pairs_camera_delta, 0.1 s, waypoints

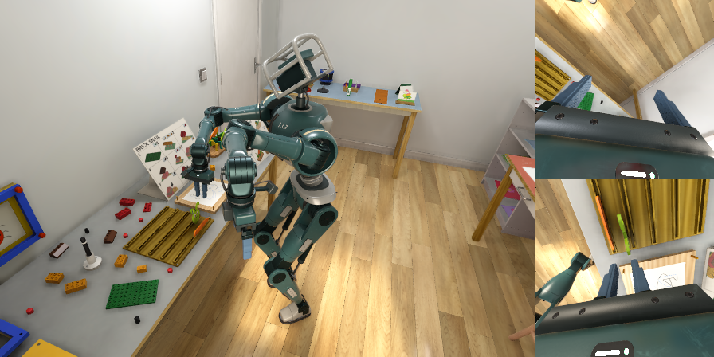R -293 70 1340, -6 88 47, -94 -21 28, 24. L -67 155 799, -3 84 55, 27 53 -80, 110. Base. Camera 932, 3 -84 -55

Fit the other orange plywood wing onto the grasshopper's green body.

R: position x=+0 y=+7 z=-7 rotation rx=-0.3 ry=-0.1 rz=+0.1 | L: position x=+0 y=+0 z=+0 | base forward=+0 left=+0 turn_left=+0.0
